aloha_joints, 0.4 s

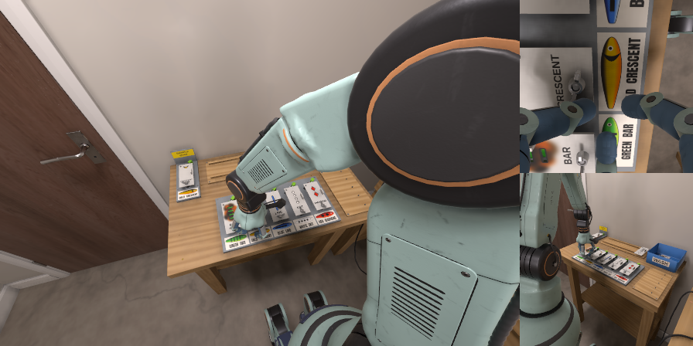R joints -24 10 130 -7 31 -120, 304 143 36, 0 0 -100, -86 50 0, 26, tips 0 -18 145, 20 11 147, -20 11 147. Torso joints 240. Base. Head -16 50. Camera 48 189 621, 62 -18 -77, -28 -96 0
[-0.416, 0.175, 2.273, -0.126, 0.547, -2.094, 0.19, 0.000, -0.018, 0.145, 0.020, 0.011, 0.147, -0.020, 0.011, 0.147, 0.240, 0.000, 0.000, 0.000, -0.279, 0.872]

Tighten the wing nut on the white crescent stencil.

[-0.354, 0.191, 2.239, -0.100, 0.557, -2.180, 0.21, 0.000, -0.023, 0.147, 0.020, 0.012, 0.147, -0.020, 0.011, 0.147, 0.240, 0.000, 0.000, 0.000, -0.281, 0.870]
